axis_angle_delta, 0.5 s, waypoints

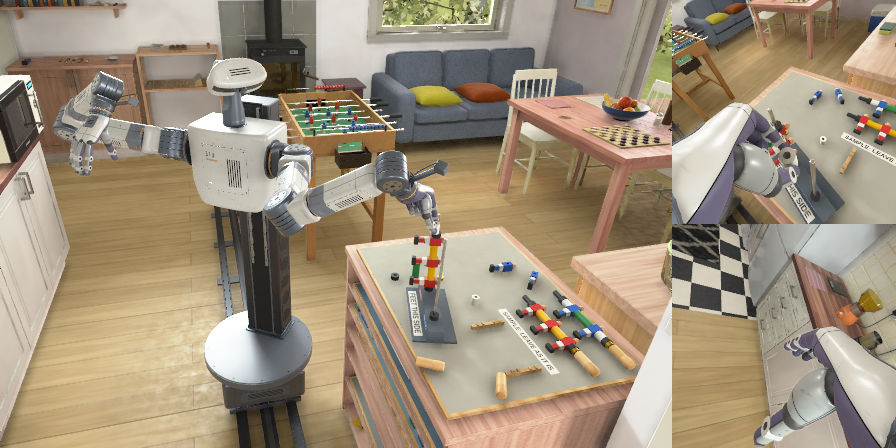R 360 -270 355, 0 0 -100, 100 0 0, 96, tips 15 -12 123, 21 106 124, 4 106 125, -13 107 122, -28 104 102. L 327 698 330, -1 42 -91, 100 2 -1, 7, tips 15 -31 124, 15 -62 125, 7 -45 64, -10 -42 58, -22 -41 52. Base. Camera 1413 811 932, -82 -28 -49, -33 94 2

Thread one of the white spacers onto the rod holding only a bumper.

right position: 0.0 0.0 0.0
left position: 0.3 1.2 0.0; rotation: 0.28 -0.23 -0.93 1.4; gripper: 0.0; thumb: 0.1 -0.6 -0.2; index: 0.1 0.7 -0.2; middle: 0.0 0.0 0.0; ring: 0.0 0.0 0.0; little: 0.1 0.0 0.1
base: 0.0 0.0 0.0
